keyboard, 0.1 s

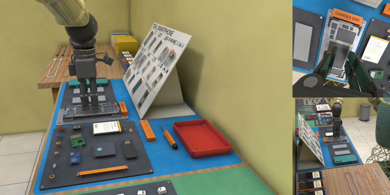R -174 304 675, 2 100 3, 23 2 -97, 32. Camera 359, 1 39 92, 100 -2 0

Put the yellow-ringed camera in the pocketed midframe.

> a4 s25 l1 x17
